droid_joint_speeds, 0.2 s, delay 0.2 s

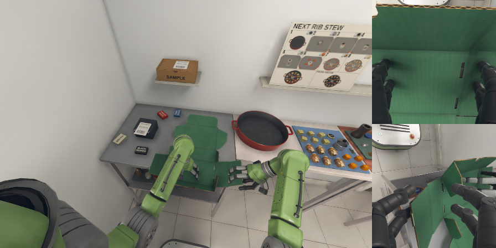R joints 18 -31 82 49 95 -147 -36, 421 -165 88, -6 59 -81, 6 81 58, 53, tips 19 -35 147, 18 34 147, -18 35 147, -18 -36 147. L joints -17 -12 44 77 52 -138 -21, 452 84 15, 1 0 -100, 1 100 0, 126, tips 18 74 147, 18 -74 147, -18 -74 147, -18 74 147. Torso joints 785. Base. Camera 108 13 753, 68 12 -72, 18 -98 0

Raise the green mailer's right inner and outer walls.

[-0.27, -0.01, 0.11, -0.04, 0.22, 0.11, 0.32, 0.57, 0.000, 0.000, 0.000, 0.000, 0.000, 0.000, 0.000, 0.000, 0.000, 0.000, 0.004, -0.005, 0.00, 0.00, 0.00, 0.00, 0.00, 0.00, 0.00, 0.07, 0.000, 0.000, 0.000, 0.000, 0.000, 0.000, 0.000, 0.000, 0.000, 0.000, 0.000, 0.000, 0.000, 0.000, 0.000, 0.00]
